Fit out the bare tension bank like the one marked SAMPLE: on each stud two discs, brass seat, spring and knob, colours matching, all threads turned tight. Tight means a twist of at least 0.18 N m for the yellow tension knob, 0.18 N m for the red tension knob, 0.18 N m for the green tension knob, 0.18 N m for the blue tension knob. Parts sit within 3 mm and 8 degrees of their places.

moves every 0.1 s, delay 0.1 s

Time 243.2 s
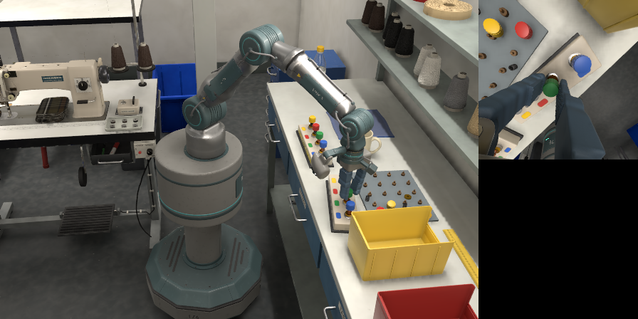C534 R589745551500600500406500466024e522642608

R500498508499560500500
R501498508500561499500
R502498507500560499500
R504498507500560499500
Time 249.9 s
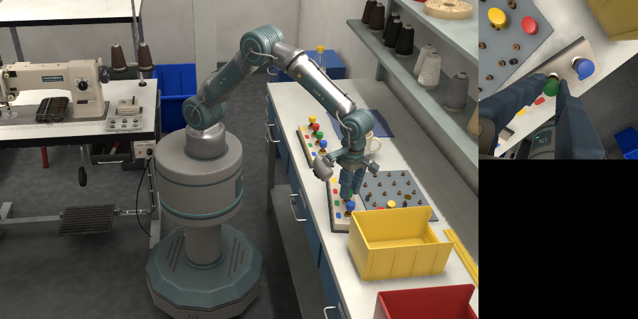C534 R589745551499600500412500452023e523643608

R498498507500555499500
R500498507500559499500
R501498507500560499500
R502498507500560499500
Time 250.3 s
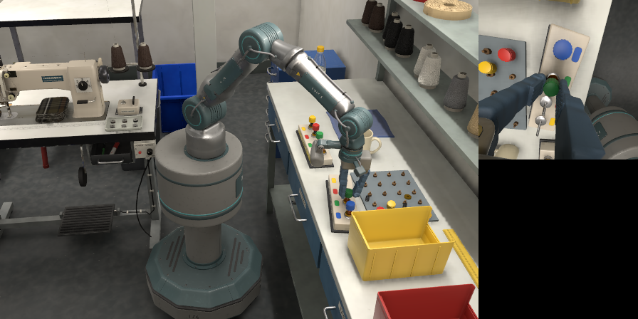C534 R589745553500600500404500529023e522642609

R503498506499560499500
R504498505499560499500
R505498504499560499500
R505498503499560499500
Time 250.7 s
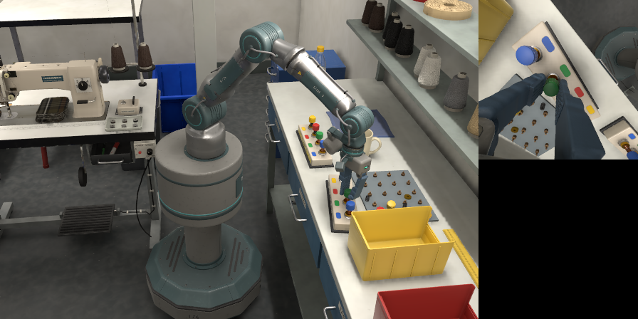C534 R591745555500600500461500592023e523642610

R505498501499560499500
R505498500499560499500
R505498499499561499500
R504498498499561499500
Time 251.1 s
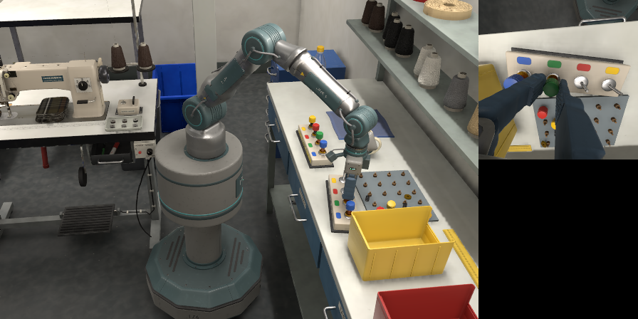C534 R593745555500600500546500589023e525644609

R503498497499560500500
R502498496499560500500
R501498496499560500500
R499498496499560500500
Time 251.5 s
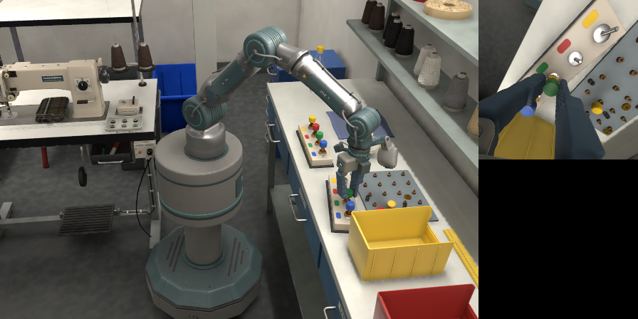C534 R595745553500600501598500521023e526645608

R498498496498560500500
R497498496499561500500
R496498496499561500500
R495498497499560500500
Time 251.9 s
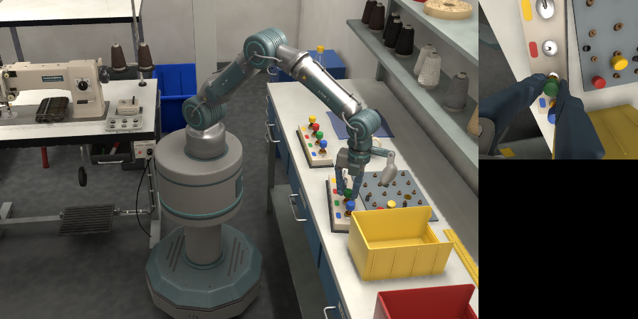C534 R594745551500600501579500438023e525645607

R494498498499560500500
R494498500499560500500
R494498501499559501510
R494498502499552501500
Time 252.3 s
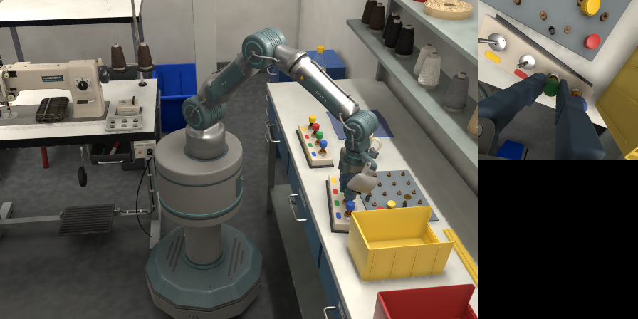C534 R592745550501600501504501400023e524645606

R495498502499542500500
R497498502499524500500
hold
R499499502500501501500
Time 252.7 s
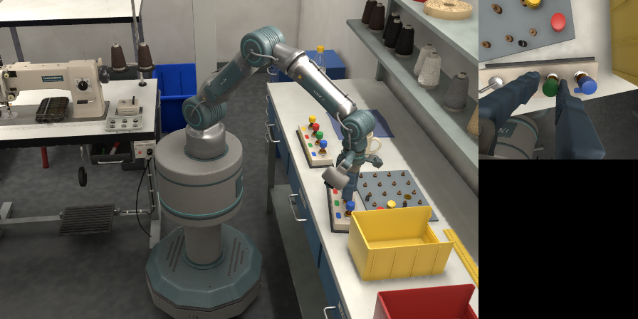C534 R590745550501600500455500411033e523644607

hold
hold
hold
R500499500500485500500
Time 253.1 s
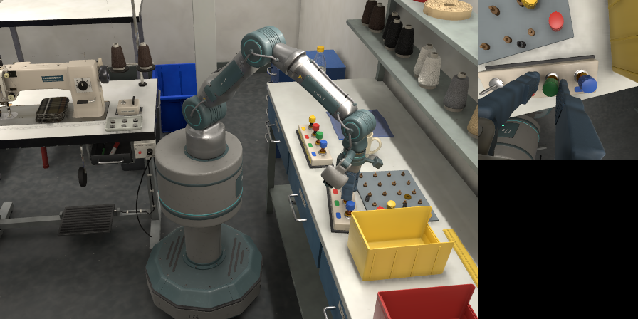C534 R590745550500600500455500411033e524644607

R502499498500470500500
R504499498500457500500
R505499499500450500500
R506498502500447500500
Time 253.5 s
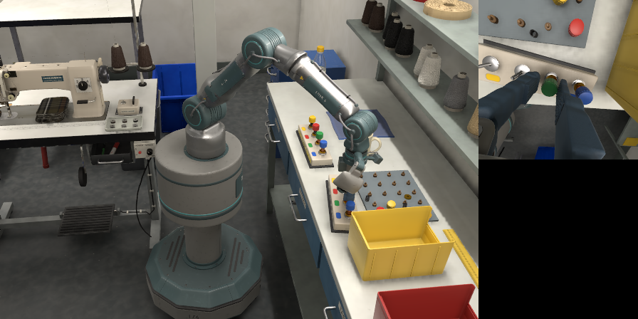C534 R592745549500600500509500400033e525645606

R506498503500447500500
R505498504500446500500
R504498505500446500500
R504499507501447500500
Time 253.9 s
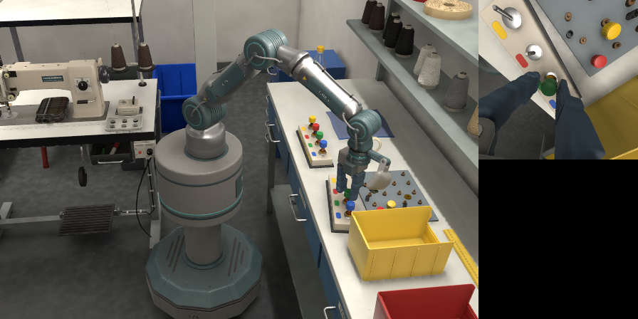C534 R595745550500600500577500436033e526646607

R503499508501447500500
R501499508500446500500
R500498508500446500500
R498498508500447500500
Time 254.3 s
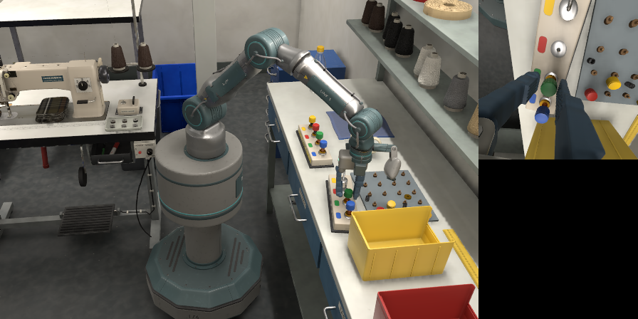C534 R596745553500600500600500509033e526645608

R497498508501447500500
R495498507501446500500
R495498506500447500481
R494499503500454500500
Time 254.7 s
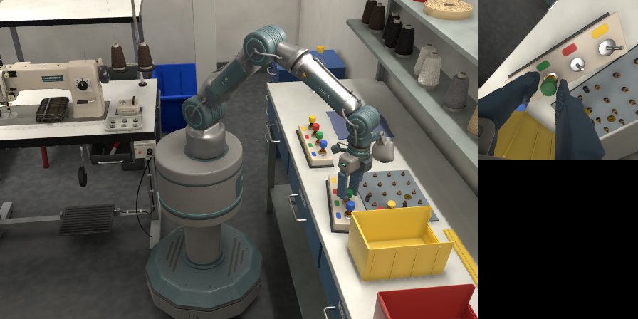C534 R594745556500600500565500576033e525643610

R494498501500464500500
R498498501501479500500
R499498501
hold
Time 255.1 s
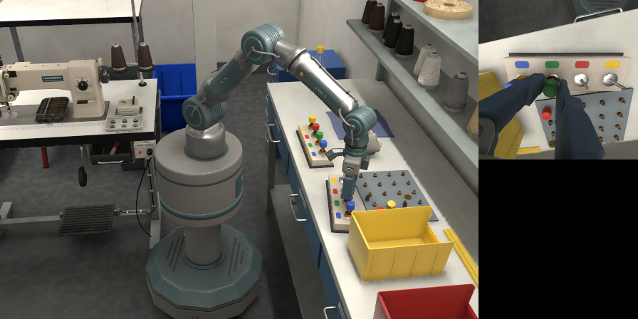C534 R593745555500600500535500594025e524643609

hold
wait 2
R501498500499514500500
R503498499499529500500
R503498498499541500500
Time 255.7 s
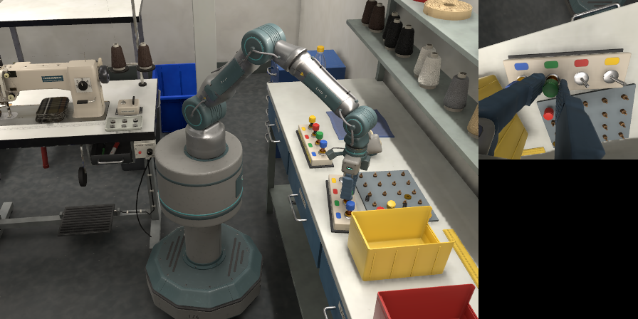C534 R593745555500600500552500585025e524643609

R504498497499548500500
R503498496499553500500
R502498495499553500500
R501498495499553500500
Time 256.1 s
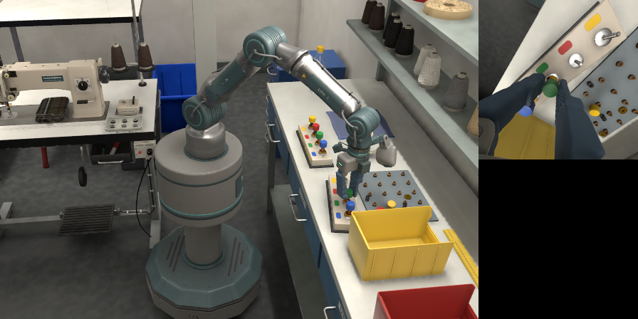C534 R595745554500600501595500530025e526645608

R499498495499553500500
R498498496499547500500
R498498497499537501500
R498498498499522500500
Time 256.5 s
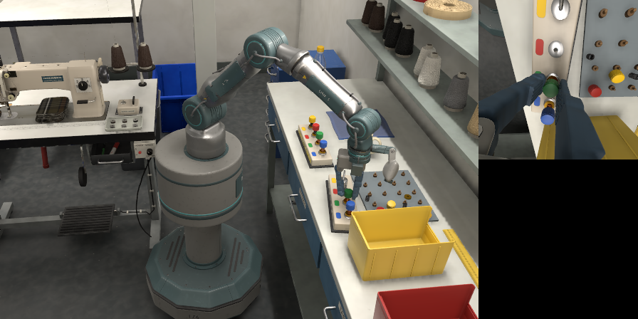C534 R595745552500600500594500466024e526645607

hold
hold
R499498500
R499498500500504500500
R498498499500516500500
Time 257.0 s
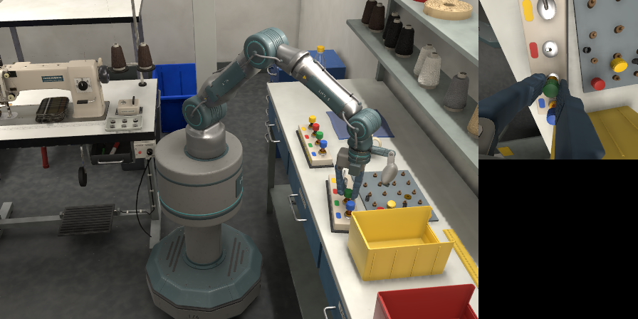C534 R595745552500600500591500459023e526645607

R497498497499529500500
R496498497499536500500
R496498499499535500500
R497498500500523500500
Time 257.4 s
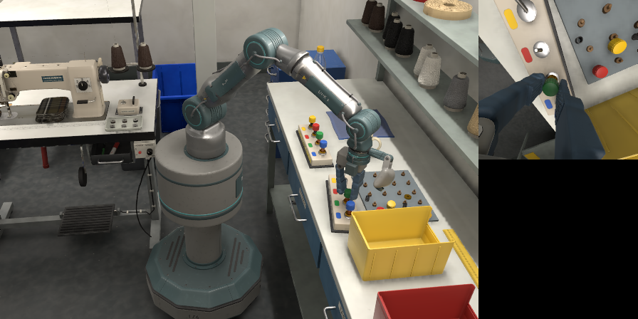C534 R594745550501600500569500428025e525645607

hold
hold
R499498501500501501500
hold
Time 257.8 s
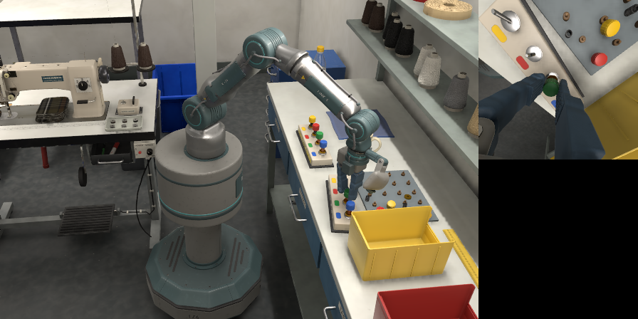C534 R594745550501600500559499419025e525645607

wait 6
R499498501500501500510
R499498501500501500508
hold
hold
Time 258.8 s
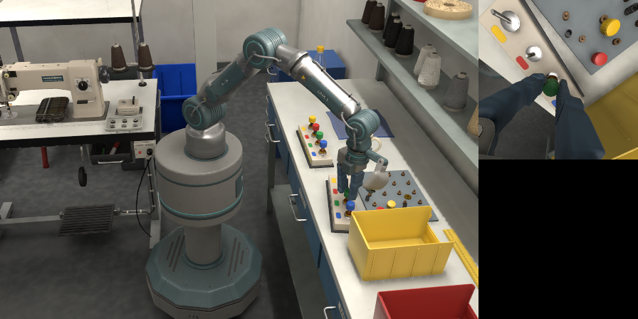C534 R594745550500600499558499419033e525645607

hold
hold
R499495501
R500491500
R500484499
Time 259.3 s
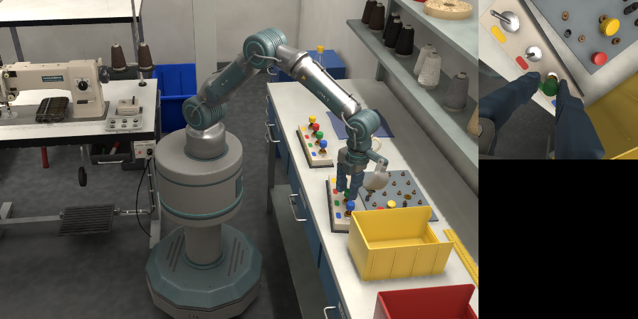C534 R594744550500600500558500418033e525645607

R501480499
R507481500501502498500
R516486500501505496500
R530494498501510493500
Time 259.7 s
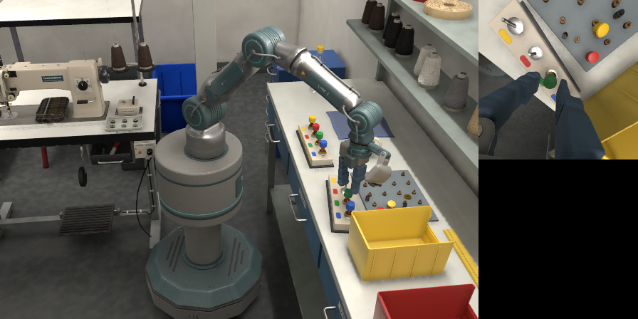C534 R596737549502600500556499417033e525645607

R543499497500514489500
R556504496500518486500
R564506495499520484500
R568508493497521483500
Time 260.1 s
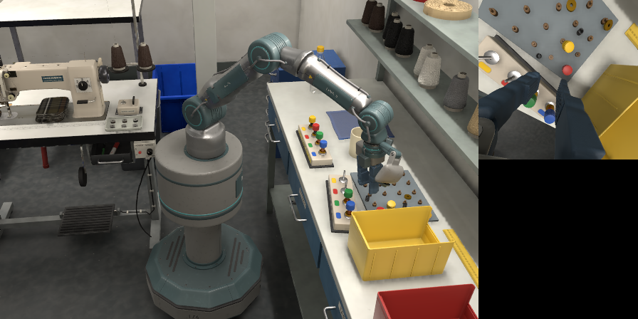C534 R616738548517599499536493407033e533652604

R568509493495520482494
R567509493494520483500
R563509493494519484500
R554509494494516486500
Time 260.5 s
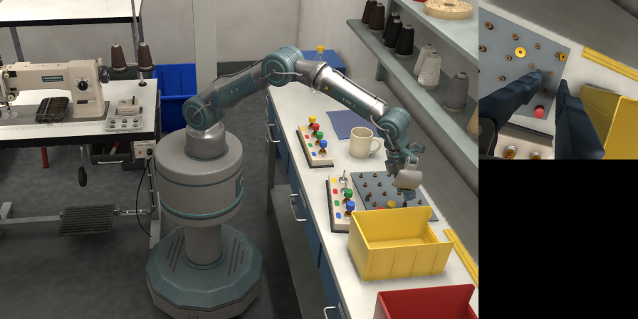C534 R644742544536592486505483402027e544663605

R543509495494512489500
R529507497495508492500
R517506498496505495500
R508504499498503497500
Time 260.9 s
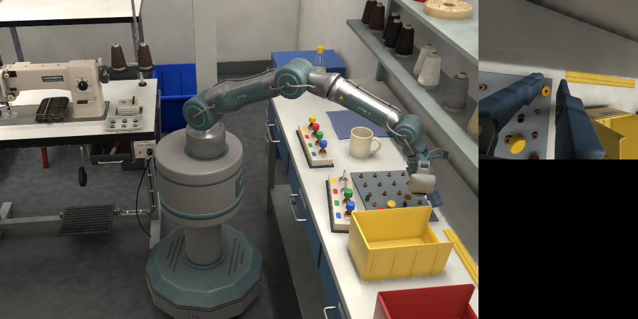C534 R660747542545585473487477404027e550671606

R504503500499501498500
hold
R499500501
hold
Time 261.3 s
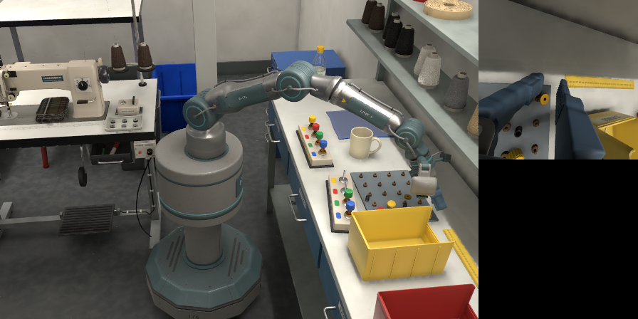C534 R662748542546584472485476404027e551672606

hold
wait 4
R500499503
R500501506
R500503509
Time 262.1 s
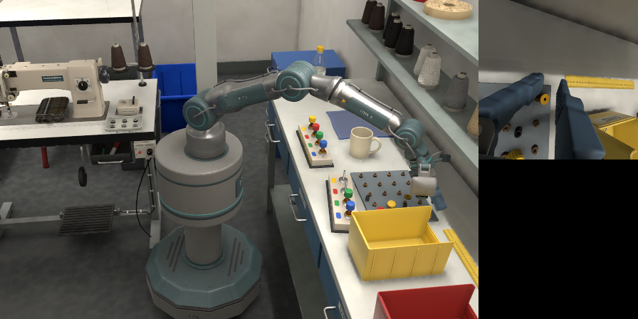C534 R662749542546584472485476404027e551672606

R501504511
R501505510
R501505508
R500507505
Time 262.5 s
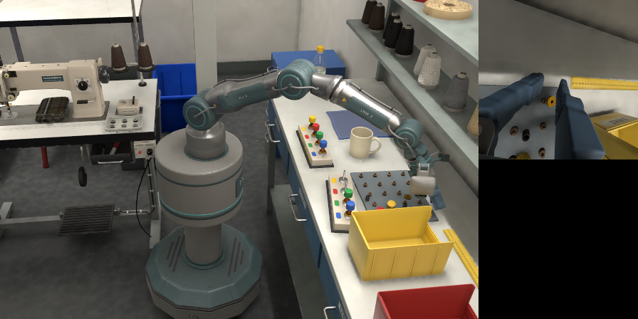C534 R662751546546584471485476404027e551671608

R499508503
R499509501
R499507501
R497505501
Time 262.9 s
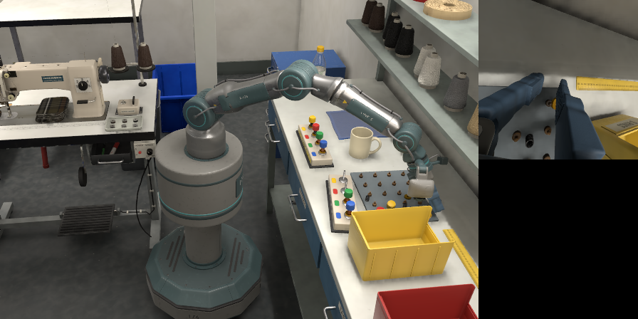C534 R663755547546584472485476404027e552673608

R496503500
R492501499
R489499499
R487499499
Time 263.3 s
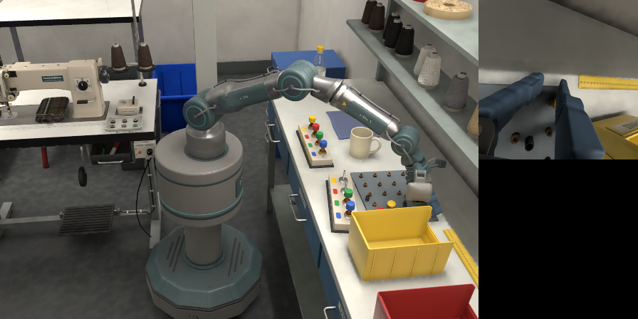C534 R661757546546584471484476404027e551671608

R488499499
R488499499
R487499498
R487499498
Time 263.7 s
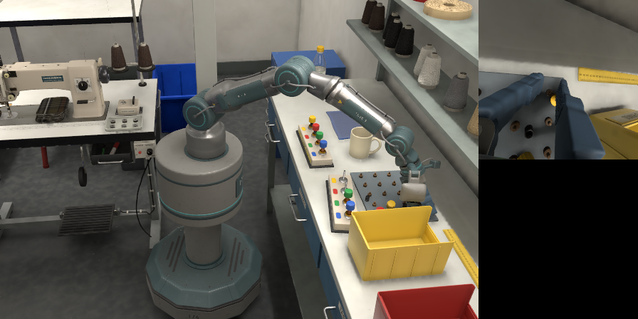C534 R656757546547584471484476404027e548667607

R488499498
R490499499
R493499500
hold
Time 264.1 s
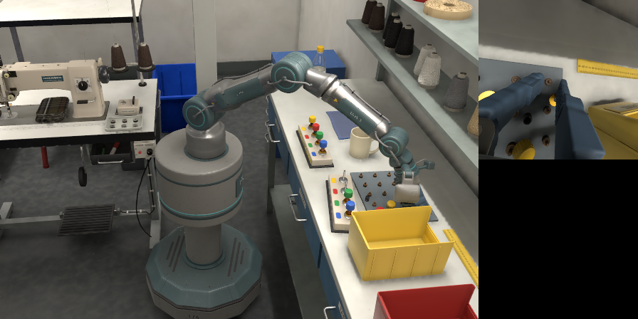C534 R652757544546584471484476404027e546664607

R498498501
R499496501
R500494501
R501494501
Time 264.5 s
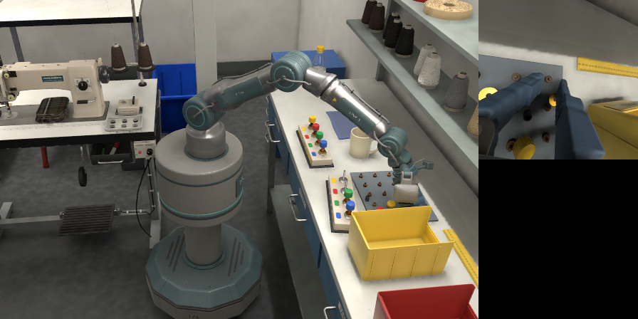C534 R651757544546584471484476404027e546664607

hold
hold
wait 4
R499494501
R499488501
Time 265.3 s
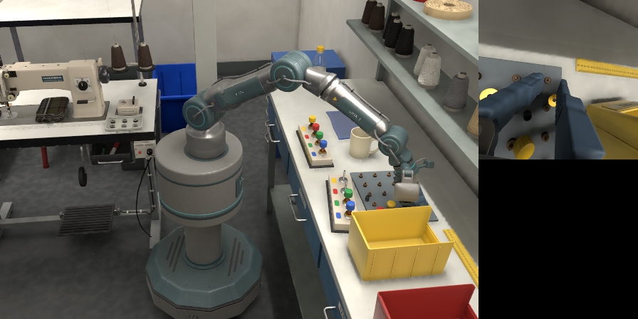C534 R652756544546584471484476404027e546664607

R499483501500499500500
R499482501500498501500
R499485501500495502500
R498490501500490504500
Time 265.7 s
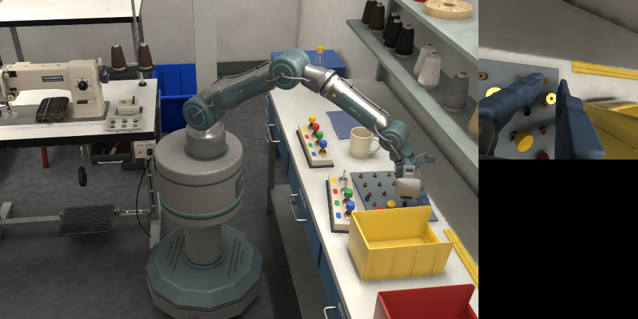C534 R652750544546584472487476404027e545662608

R496496501500484506500
R494498501500479508500
R494500501499475510500
R493501500498473511500
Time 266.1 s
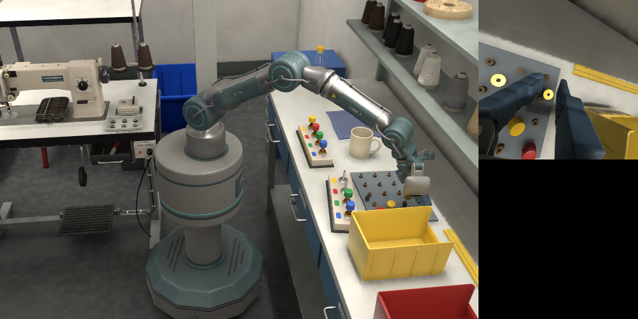C534 R650748544543589483514475404027e545666604

R493503500497471511500
R493502500496471510500
R493502500495471509500
R493502499493471508500
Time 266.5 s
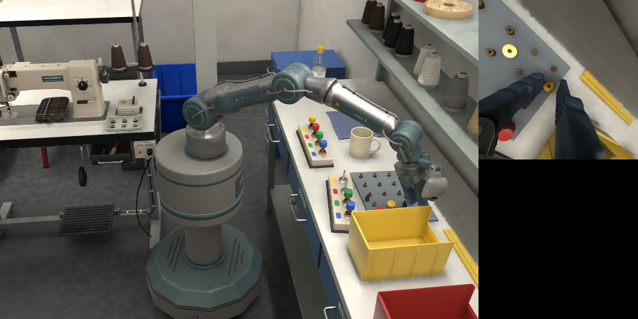C534 R648750544533594495555476420027e548674599

R494503499492470507500
R495502500491470507500
R496502499491471506500
R497501499491472504500
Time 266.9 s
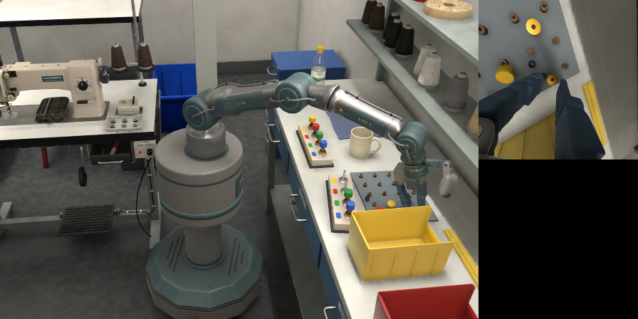C534 R646752543525597496585476454027e551680598

R499502499491472503500
R501501500491471502500
R503501501492472501500
R504499501493474501500
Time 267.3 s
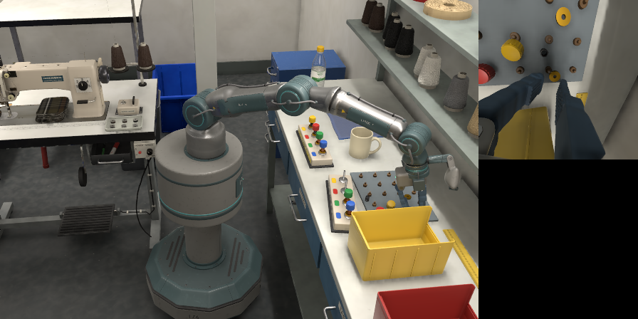C534 R646753542524597493597476496027e551681599

R505498502494478500500
R505498502496483500500
R504498502497489500500
R502499502498493500500
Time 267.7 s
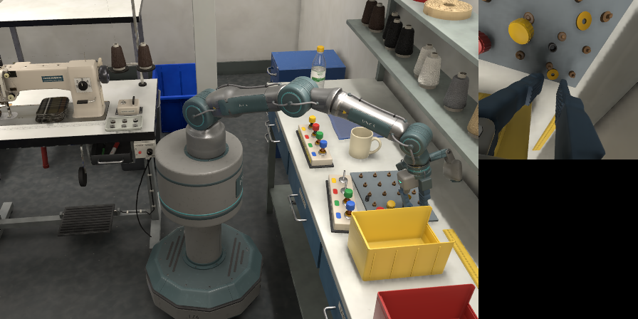C534 R649753543525597493594477526027e553683599

R501498502499496500500
R500497502500497500500
hold
hold
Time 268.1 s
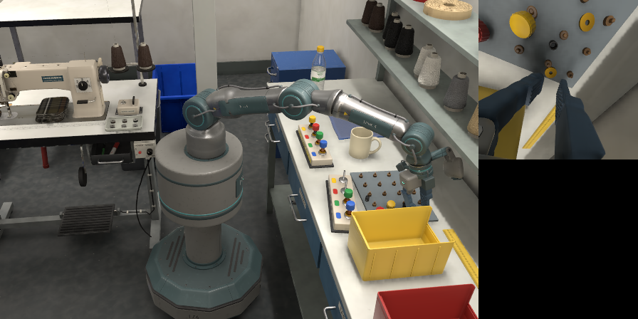C534 R650753543525597494592478533027e553685598

hold
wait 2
R498499501
hold
hold
